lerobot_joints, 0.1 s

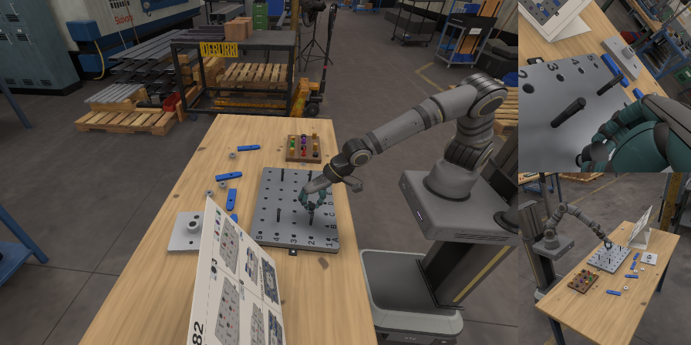R joints -43 29 -27 98 13 19 3, 557 180 58, 0 0 -100, 99 15 0, 17, tips 13 22 104, 18 52 106, 3 52 106. Torso joints 506. Base. Camera 656 762 633, 9 -79 -61, -99 -10 -1
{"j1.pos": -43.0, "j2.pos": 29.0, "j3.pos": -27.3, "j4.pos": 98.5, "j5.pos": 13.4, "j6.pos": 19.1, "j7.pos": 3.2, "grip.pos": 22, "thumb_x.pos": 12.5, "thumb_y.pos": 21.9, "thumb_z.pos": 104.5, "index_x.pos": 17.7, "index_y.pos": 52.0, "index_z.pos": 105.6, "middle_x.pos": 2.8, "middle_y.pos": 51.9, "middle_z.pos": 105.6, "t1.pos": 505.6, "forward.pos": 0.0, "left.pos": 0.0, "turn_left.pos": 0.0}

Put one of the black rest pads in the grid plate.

{"j1.pos": -42.4, "j2.pos": 29.4, "j3.pos": -26.8, "j4.pos": 98.5, "j5.pos": 13.7, "j6.pos": 18.6, "j7.pos": 2.8, "grip.pos": 2, "thumb_x.pos": 13.6, "thumb_y.pos": 30.2, "thumb_z.pos": 103.2, "index_x.pos": 17.2, "index_y.pos": 45.6, "index_z.pos": 103.6, "middle_x.pos": 3.0, "middle_y.pos": 49.9, "middle_z.pos": 104.7, "t1.pos": 505.7, "forward.pos": 0.2, "left.pos": 0.2, "turn_left.pos": 0.0}
